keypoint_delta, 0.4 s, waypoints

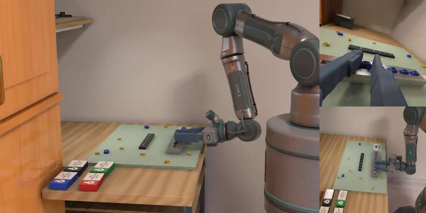R 62 483 1809, -93 14 35, 35 -2 94, 22. Base. Camera 536, 0 21 98, 100 1 0

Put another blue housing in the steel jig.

R500500500495501486506500514 B500500500
